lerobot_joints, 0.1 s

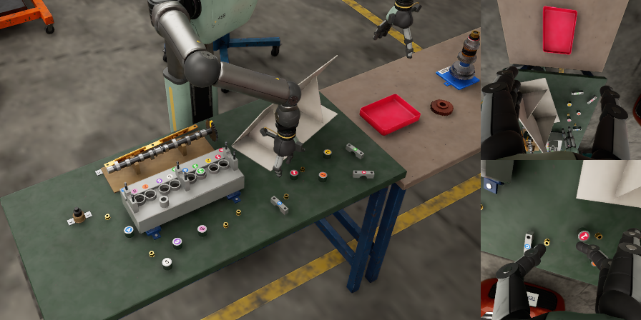R joints 94 29 -118 92 -63 3 49, 545 -173 95, 0 1 -100, -24 97 1, 49, tips 0 -34 145, 23 98 133, 0 33 147, -23 98 133. L joints 133 45 -140 90 -72 28 -67, 563 390 320, 1 0 -100, 97 -24 1, 126, tips 0 76 145, 23 -74 147, 0 -74 147, -23 -74 147. Torso joints 854. Base. Camera 1329 -1194 1438, -49 50 -72, 72 70 0
{"right_j1.pos": 94.0, "right_j2.pos": 29.1, "right_j3.pos": -118.0, "right_j4.pos": 91.9, "right_j5.pos": -63.2, "right_j6.pos": 2.7, "right_j7.pos": 48.7, "right_grip.pos": 39, "right_thumb_x.pos": 0.0, "right_thumb_y.pos": -34.2, "right_thumb_z.pos": 144.9, "right_index_x.pos": 23.0, "right_index_y.pos": 97.7, "right_index_z.pos": 133.4, "right_middle_x.pos": 0.0, "right_middle_y.pos": 32.7, "right_middle_z.pos": 146.9, "right_ring_x.pos": -23.0, "right_ring_y.pos": 97.7, "right_ring_z.pos": 133.4, "left_j1.pos": 132.9, "left_j2.pos": 44.9, "left_j3.pos": -140.5, "left_j4.pos": 90.3, "left_j5.pos": -71.8, "left_j6.pos": 28.5, "left_j7.pos": -67.0, "left_grip.pos": 100, "left_thumb_x.pos": 0.0, "left_thumb_y.pos": 75.7, "left_thumb_z.pos": 144.9, "left_index_x.pos": 23.0, "left_index_y.pos": -74.0, "left_index_z.pos": 146.6, "left_middle_x.pos": 0.0, "left_middle_y.pos": -74.0, "left_middle_z.pos": 146.6, "left_ring_x.pos": -23.0, "left_ring_y.pos": -74.0, "left_ring_z.pos": 146.6, "t1.pos": 853.8, "forward.pos": 0.0, "left.pos": 0.0, "turn_left.pos": 0.0}

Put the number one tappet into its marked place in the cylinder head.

{"right_j1.pos": 92.6, "right_j2.pos": 22.3, "right_j3.pos": -119.1, "right_j4.pos": 89.0, "right_j5.pos": -61.0, "right_j6.pos": 3.0, "right_j7.pos": 36.0, "right_grip.pos": 39, "right_thumb_x.pos": 0.0, "right_thumb_y.pos": -34.2, "right_thumb_z.pos": 145.0, "right_index_x.pos": 23.0, "right_index_y.pos": 101.8, "right_index_z.pos": 129.4, "right_middle_x.pos": 0.0, "right_middle_y.pos": 33.4, "right_middle_z.pos": 146.8, "right_ring_x.pos": -23.0, "right_ring_y.pos": 101.8, "right_ring_z.pos": 129.5, "left_j1.pos": 132.9, "left_j2.pos": 44.8, "left_j3.pos": -140.4, "left_j4.pos": 90.3, "left_j5.pos": -71.9, "left_j6.pos": 28.5, "left_j7.pos": -67.0, "left_grip.pos": 100, "left_thumb_x.pos": 0.0, "left_thumb_y.pos": 75.7, "left_thumb_z.pos": 144.9, "left_index_x.pos": 23.0, "left_index_y.pos": -74.0, "left_index_z.pos": 146.6, "left_middle_x.pos": 0.0, "left_middle_y.pos": -74.0, "left_middle_z.pos": 146.6, "left_ring_x.pos": -23.0, "left_ring_y.pos": -74.0, "left_ring_z.pos": 146.6, "t1.pos": 854.1, "forward.pos": -0.1, "left.pos": 0.1, "turn_left.pos": 0.0}
